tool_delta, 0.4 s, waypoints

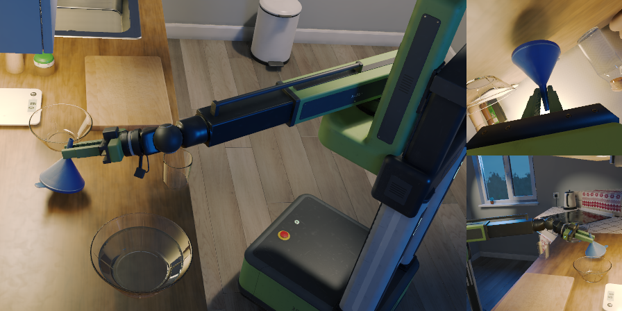R -259 1139 1227, -96 28 -2, -7 -30 -95, 18. Camera 1265, 9 66 74, 99 -14 0

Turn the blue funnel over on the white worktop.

R501498486478510532497
